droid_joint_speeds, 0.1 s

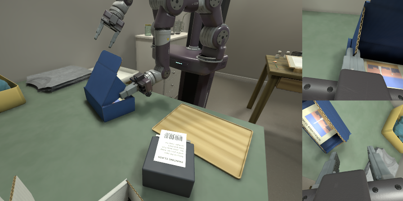R joints -10 12 -9 132 -1 6 -58, 485 -117 271, 62 10 -78, 75 -39 54, 59. L joints -19 30 53 100 18 -79 1, 526 103 97, 97 -1 -24, -1 -100 0, 2. Torso joints 658. Base. Camera 760 574 379, -55 -66 -52, -78 63 2

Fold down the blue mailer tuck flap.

[-0.23, 0.36, -0.16, -0.72, -0.07, 0.92, -0.25, 0.34, 0.00, 0.00, 0.00, 0.00, 0.00, 0.00, 0.00, 1.00, 0.000, 0.000, 0.000, 0.00]
